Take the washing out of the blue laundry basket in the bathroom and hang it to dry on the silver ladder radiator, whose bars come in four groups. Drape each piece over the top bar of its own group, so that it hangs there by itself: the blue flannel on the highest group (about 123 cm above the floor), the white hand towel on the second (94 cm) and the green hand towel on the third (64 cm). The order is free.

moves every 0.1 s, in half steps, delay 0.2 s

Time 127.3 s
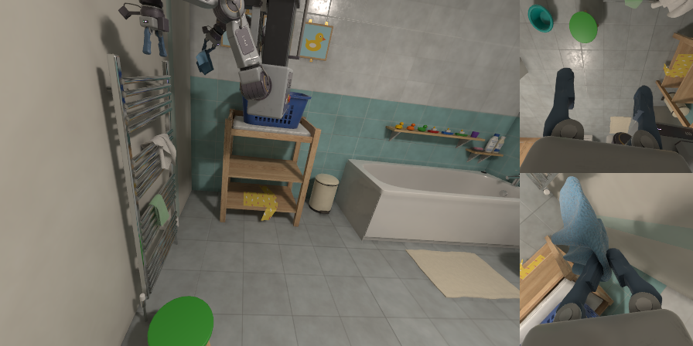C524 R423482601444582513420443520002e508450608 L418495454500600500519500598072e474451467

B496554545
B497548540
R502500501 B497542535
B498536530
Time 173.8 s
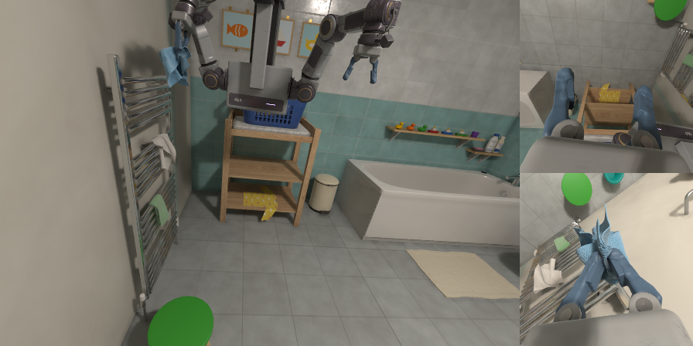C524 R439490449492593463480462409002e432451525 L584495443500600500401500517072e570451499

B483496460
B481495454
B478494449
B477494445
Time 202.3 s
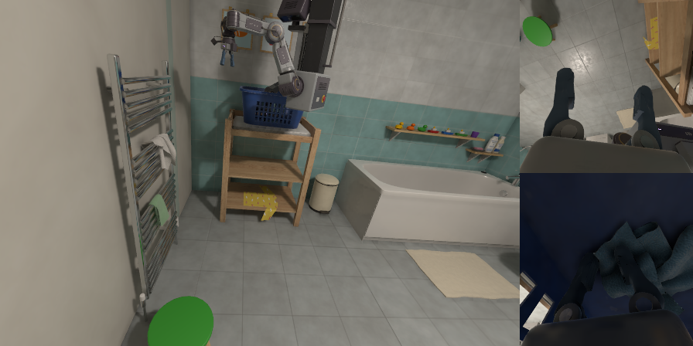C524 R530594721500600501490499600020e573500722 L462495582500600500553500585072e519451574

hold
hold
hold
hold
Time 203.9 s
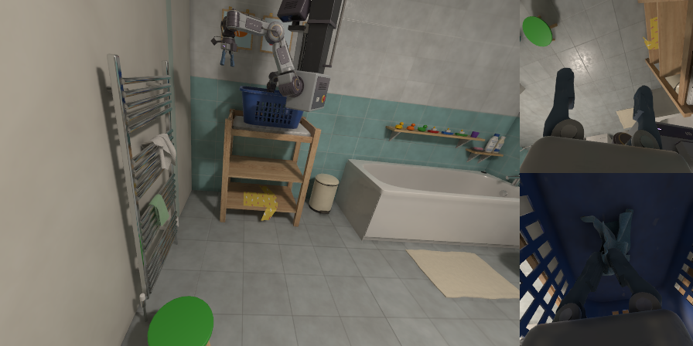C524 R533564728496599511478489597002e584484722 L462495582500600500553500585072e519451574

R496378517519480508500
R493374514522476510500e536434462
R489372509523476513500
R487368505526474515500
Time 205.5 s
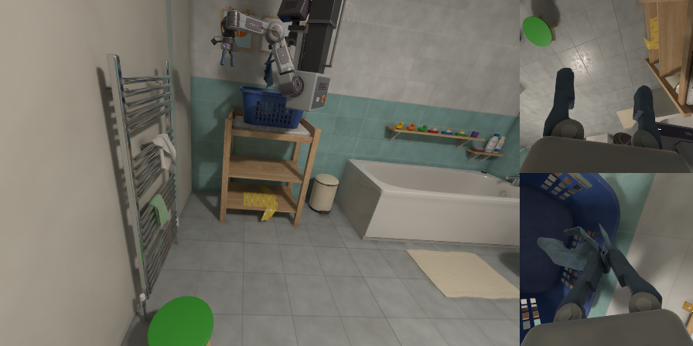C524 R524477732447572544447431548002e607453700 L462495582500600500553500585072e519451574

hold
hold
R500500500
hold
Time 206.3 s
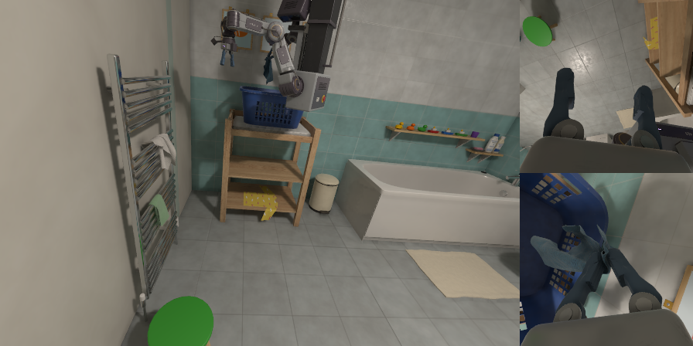C524 R522470731441567545447426541002e607452698 L462495582500600500553500585072e519451574

B503514509
B505522514
B506529519
B507536523
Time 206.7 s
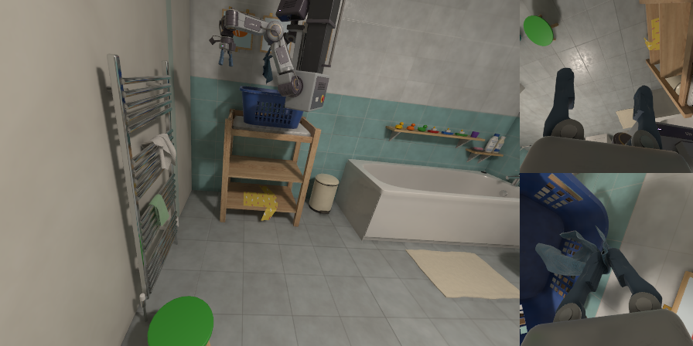C524 R517470728441567544446426540002e604452696 L460495577500600500552500586072e517451571

B509542527
B510548531
B510554535
B511559537
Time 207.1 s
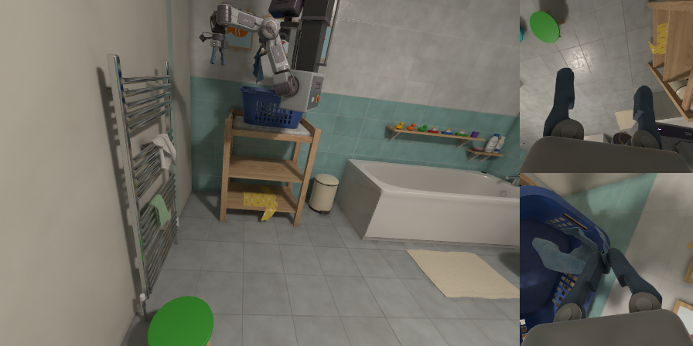C524 R498470710438567540443426536002e588452686 L452495556500600500545500589072e510451556

B512562540
B513565542
B513568544
B513570545
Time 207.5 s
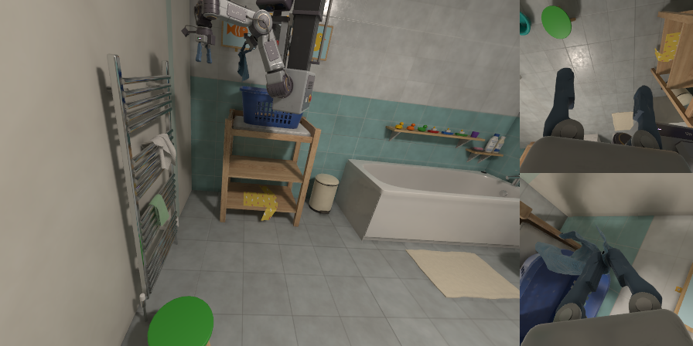C524 R474470684434567534440426531002e563452667 L443495526500600500536500593072e500451529

B513571545
B513571545
B513571545
B513569544
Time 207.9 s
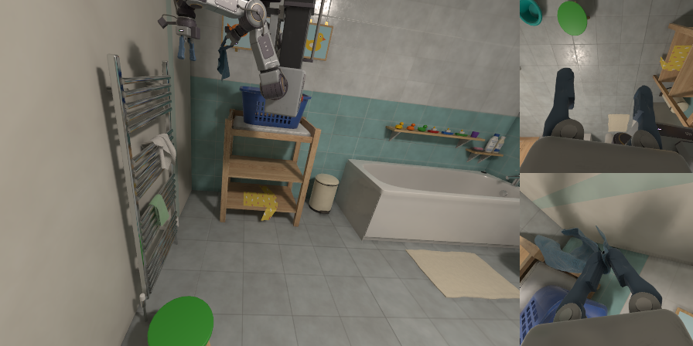C524 R442470640430567523436426521002e536452641 L435495480500600500522500598072e492451495

B512567543
B512563541
B511559538
B510555535
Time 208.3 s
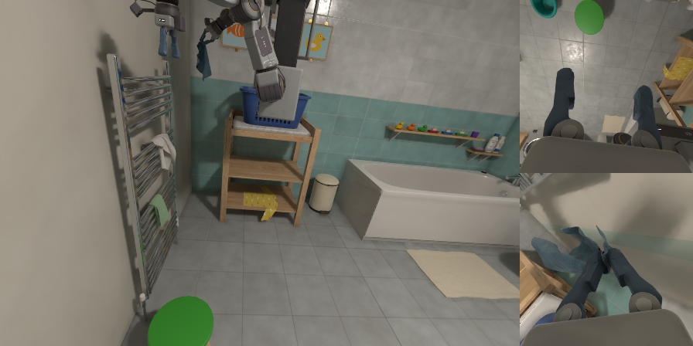C524 R420470598427567514434426513002e513452611 L435495438500600500509500600072e489451461

B510550532
B509544529
B508537524
R501500503500498500500 B506531520
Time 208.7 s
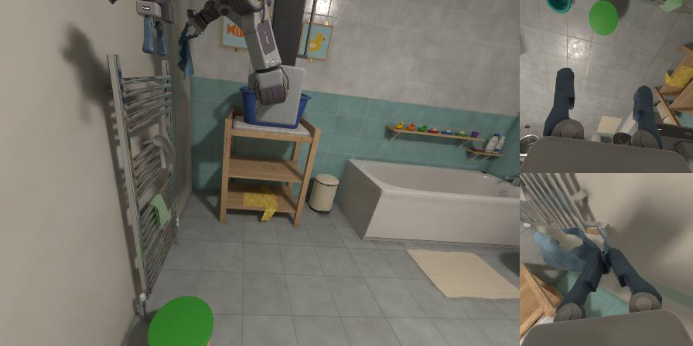C524 R407470564426567506433426506002e498452585 L438495406500600500498500600072e490451433

B505524515
B504517511
B502509506
hold
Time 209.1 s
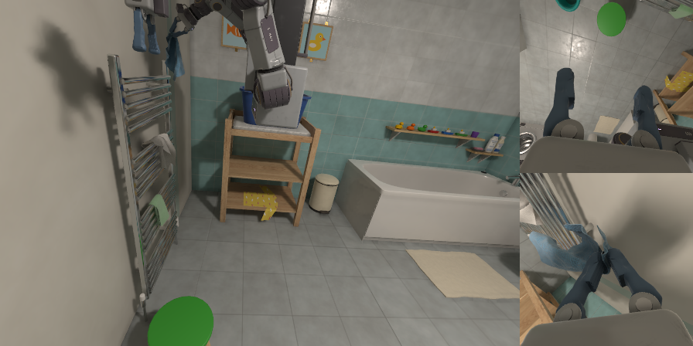C524 R401470545426567502433426502002e490452569 L441495389500600500493500600072e492451417

hold
hold
hold
hold
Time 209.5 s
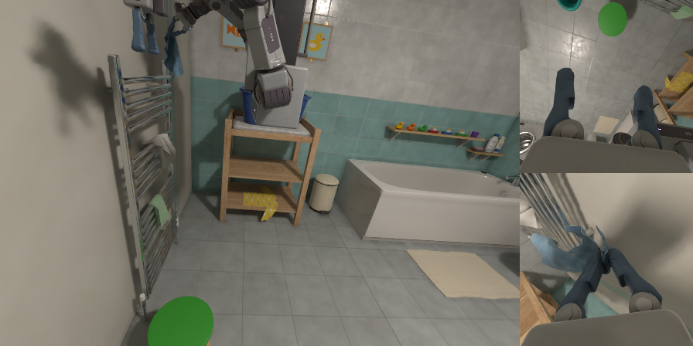C524 R401470543426567501433426501002e489453567 L442495387500600500492500600072e492451414

hold
hold
hold
hold
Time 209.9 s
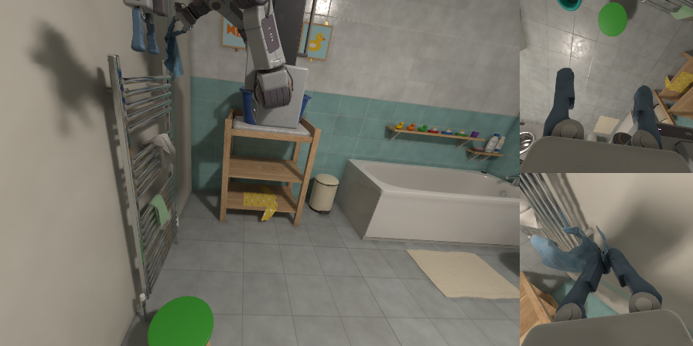C524 R401470543426567501433426501002e489453567 L442495387500600500492500600072e492451414

hold
hold
hold
hold
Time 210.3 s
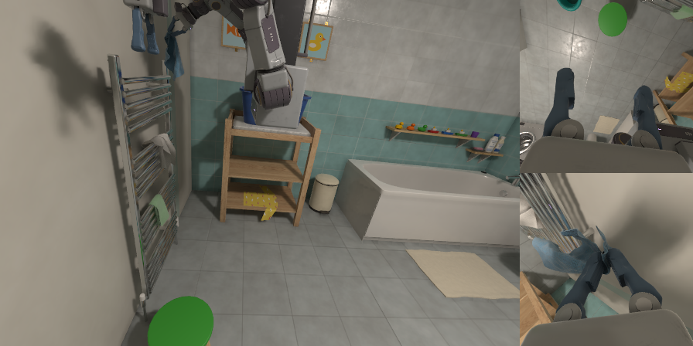C524 R401470543426567501433426501002e489453567 L442495387500600500492500600072e492451414

hold
hold
hold
hold
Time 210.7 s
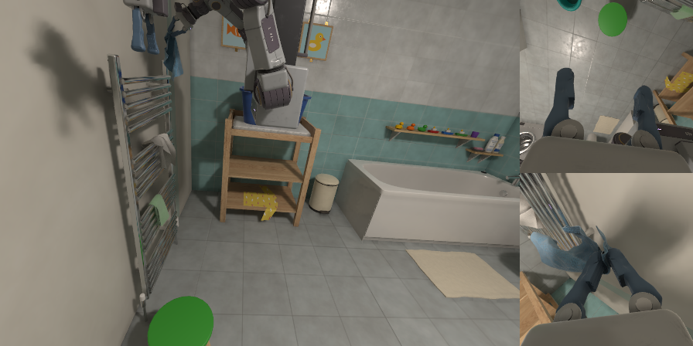C524 R401470543426567501433426501002e489453567 L442495387500600500492500600072e492451414

hold
hold
hold
hold
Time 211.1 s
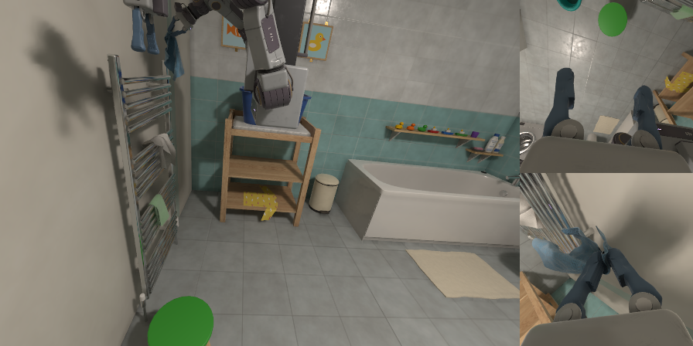C524 R401470543426567501433426501002e489453567 L442495387500600500492500600072e492451414

hold
hold
hold
hold
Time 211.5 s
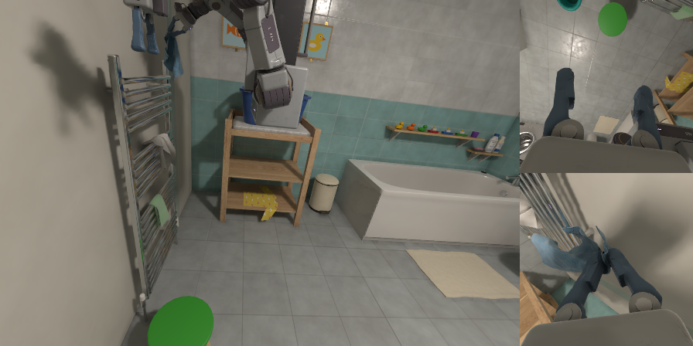C524 R401470543426567501433426501002e489453567 L442495387500600500492500600072e492451414

hold
hold
hold
hold
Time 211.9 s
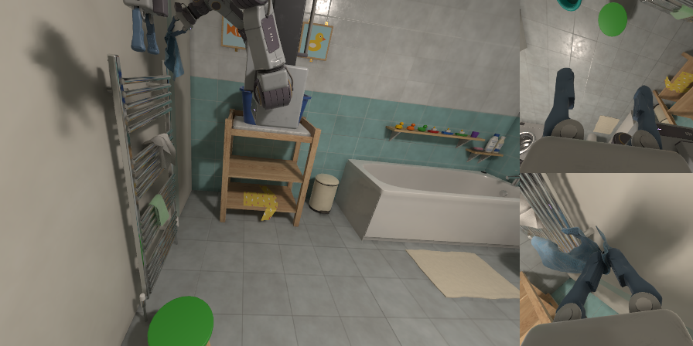C524 R401470543426567501433426501002e489453567 L442495387500600500492500600072e492451414

hold
hold
hold
hold
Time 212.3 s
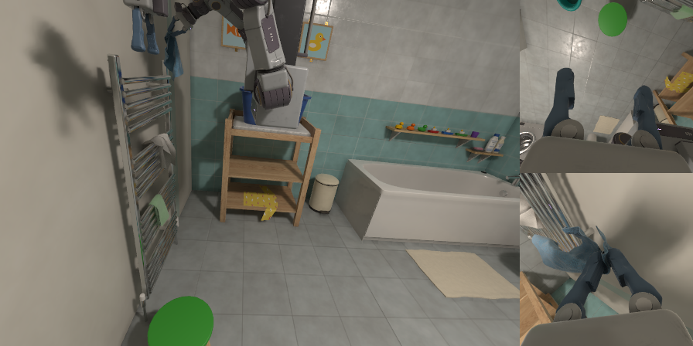C524 R401470543426567501433426501002e489453567 L442495387500600500492500600072e492451414

hold
hold
hold
hold
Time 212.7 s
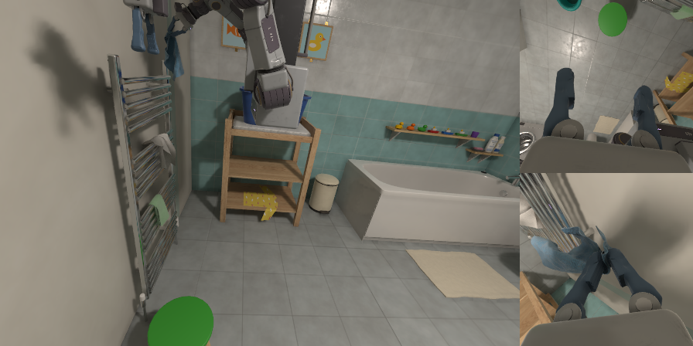C524 R401470543426567501433426501002e489453567 L442495387500600500492500600072e492451414

R499512494499500497500
R497526483499498494500
R494552467501496488500
R491572453501494484500
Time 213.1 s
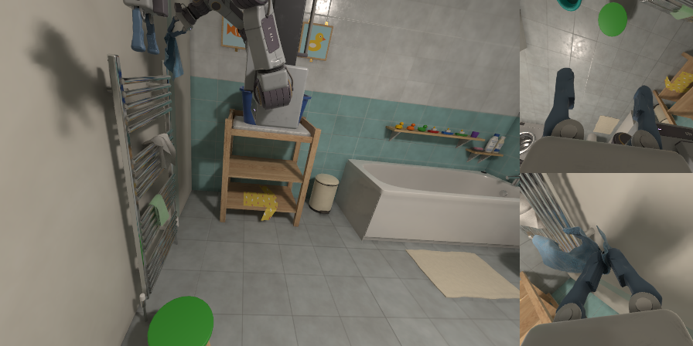C524 R401471542426568501432426501002e489453567 L442495387500600500492500600072e492451414

R491590443502494479500
R488598439501494477500
R481598443500494476500
R469590450499494477500
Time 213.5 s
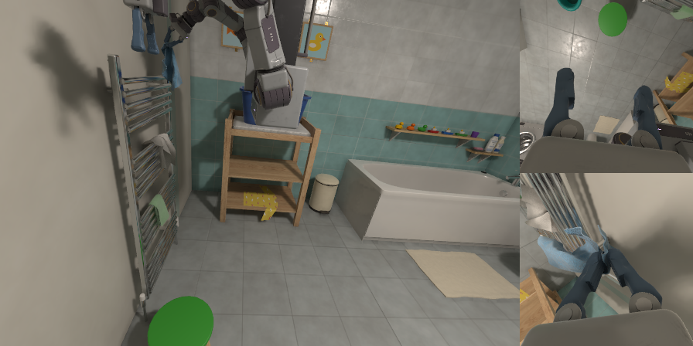C524 R399481535432573500427432499002e484453565 L442495387500600500492500600072e492451414

R454572464499496480500
R443556478501498481500
R433542488501500484500
R427534494500500486500
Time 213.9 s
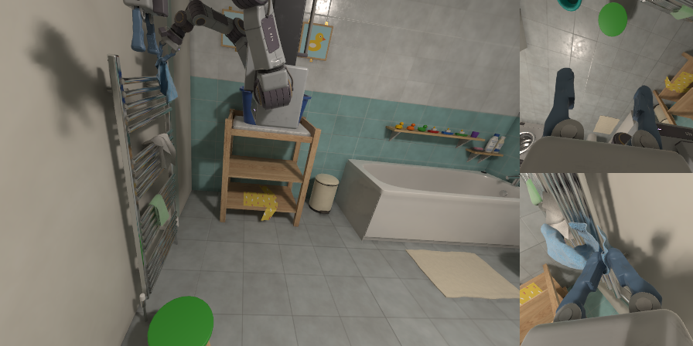C524 R393499526445583498417445497002e474456558 L442495387500600500492500600072e492451414

R427534497500500486500
R433536498499500487500
R448536498501500491500
R462536499500500493500
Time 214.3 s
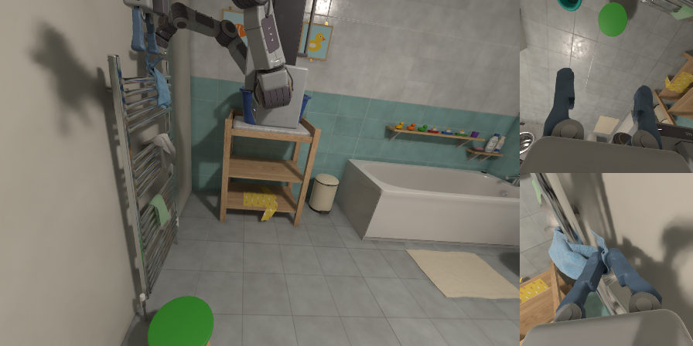C524 R381506524454589498411454497002e463462546 L442495387500600500492500600072e492451414

R476536500502500494500
R483540500502500494500
R489542502502500494500
R490542500499500494500
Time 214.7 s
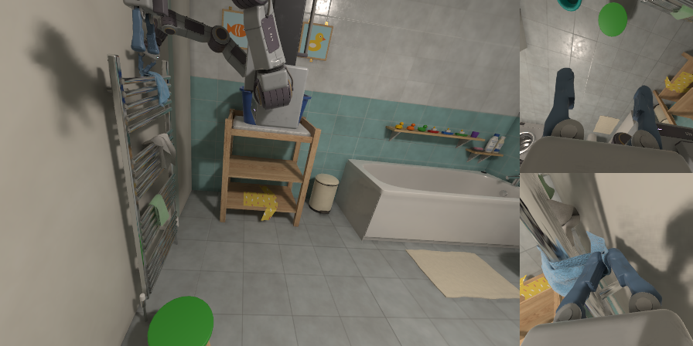C524 R375513524458591498409458496002e456469538 L442495387500600500492500600072e492451414

R493538500499500494500
R494532498
R497520501
R498510499501500498500
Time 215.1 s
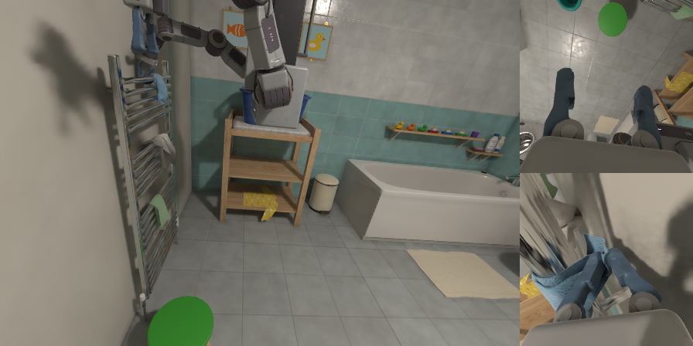C524 R373520524462592498408462496002e453474537 L442495387500600500492500600072e492451414

hold
R500500500
hold
hold
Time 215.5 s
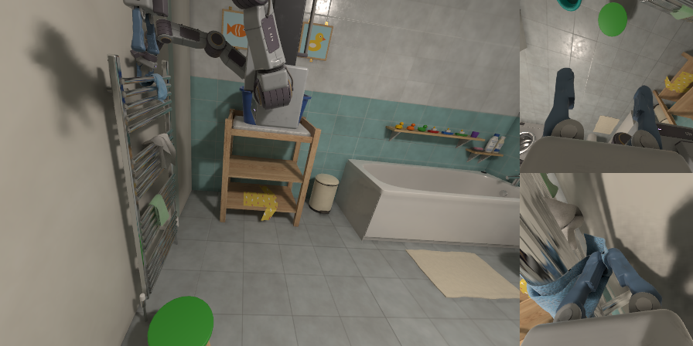C524 R372522524462593499407462496002e452475536 L442495387500600500492500600072e492451414

hold
R497506501
R496510499500500500519
R496510499
hold
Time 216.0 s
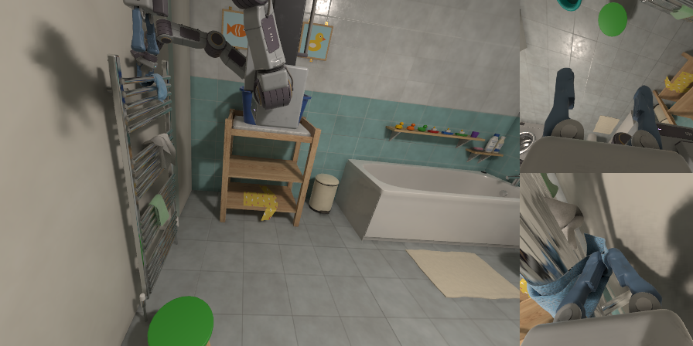C524 R372522524462593499407462496002e452475536 L442495387500600500492500600072e492451414

hold
hold
hold
hold
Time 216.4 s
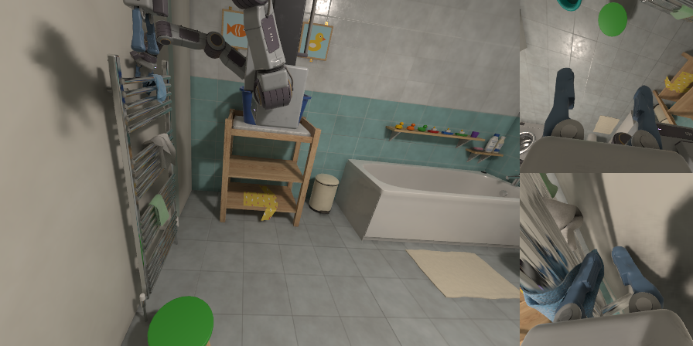C524 R372523524462593499407462496019e452476536 L442495387500600500492500600072e492451414

hold
hold
hold
R500492500
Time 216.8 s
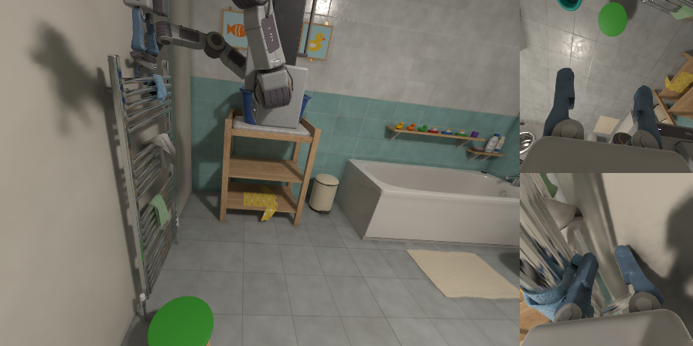C524 R372523524462593499407462496021e452476536 L442495387500600500492500600072e492451414

R500482500
R500472500499500497500
R500468500
R500468500
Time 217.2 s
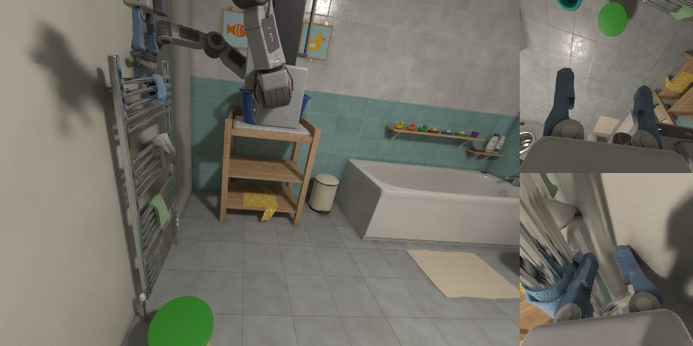C524 R372522524463593499407462496021e452476535 L442495387500600500492500600072e492451414

R500474500
R500482500
hold
hold
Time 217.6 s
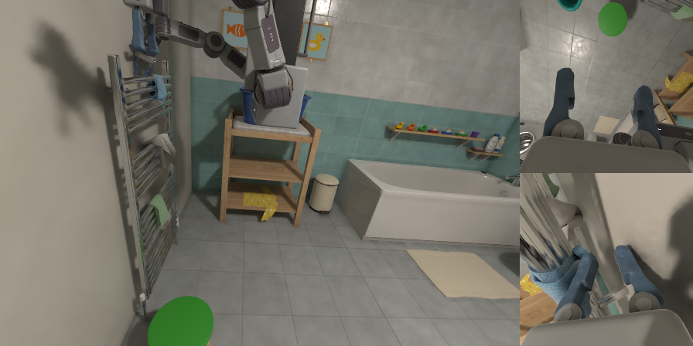C524 R372517524464593499407464496021e452476532 L442495387500600500492500600072e492451414

hold
R503488499
R507474500
R512448501
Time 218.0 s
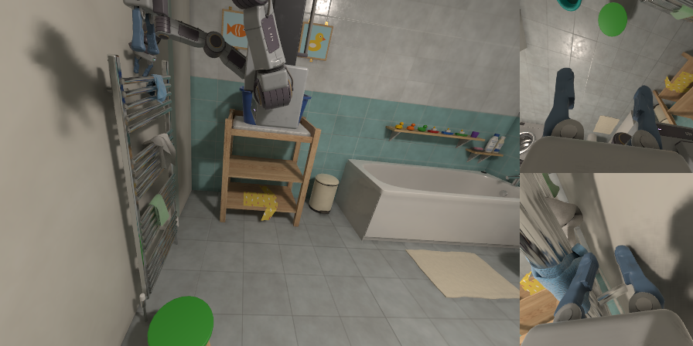C524 R372515524464593499407464496021e452476532 L442495387500600500492500600072e492451414

R521428502501500503540
R539418503498500506540
R563424504499500509540
R589444505499500512540
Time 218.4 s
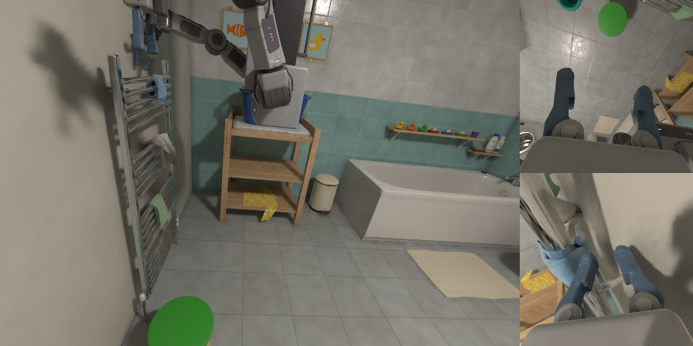C524 R375506524463593499407463496021e454473530 L442495387500600500492500600072e492451414

R610460505502500516540
R623468504501498520534
R626470503501498520500
R617474502499498519500
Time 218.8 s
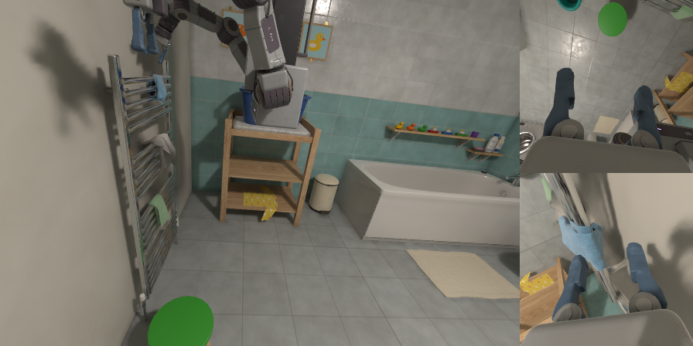C524 R390497525455589498411455497052e465460543 L442495387500600500492500600072e492451414

R605478502499498516500
R583486503499500512500
R555490504500500507500
R529496503
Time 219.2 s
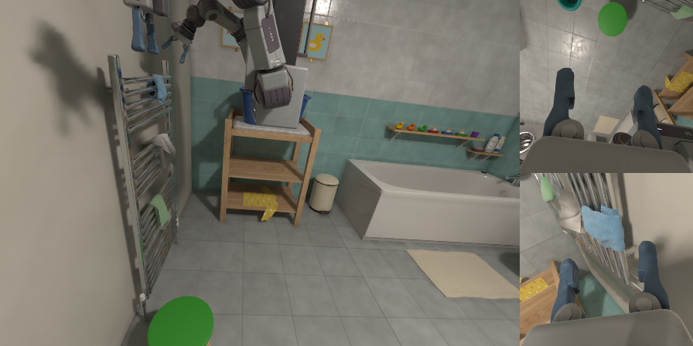C524 R408492526446584498416445496072e480454563 L442495387500600500492500600072e492451414

hold
hold
R500500500500500500500
hold
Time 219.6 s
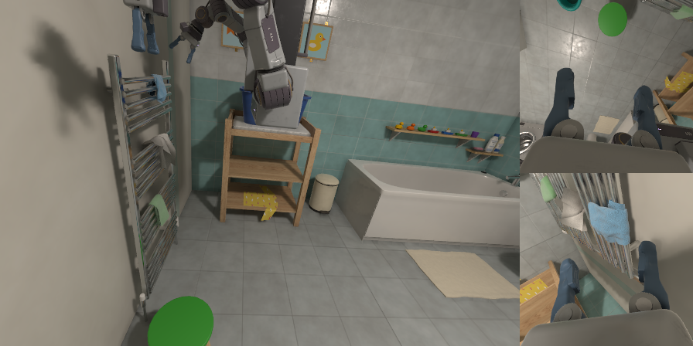C524 R415491526443582498418443497072e485454567 L442495387500600500492500600072e492451414

hold
hold
hold
hold
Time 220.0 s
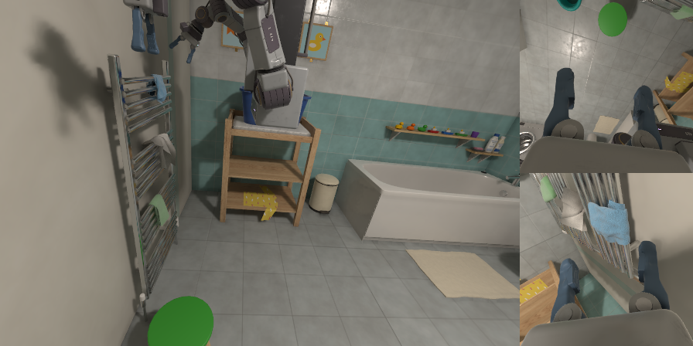C524 R415491526443582498418443497072e485454567 L442495387500600500492500600072e492451414

hold
hold
hold
hold
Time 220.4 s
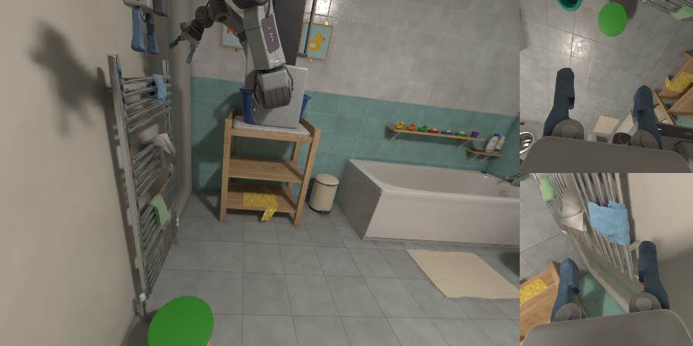C524 R415491526443582498418443497072e485454567 L442495387500600500492500600072e492451414

done
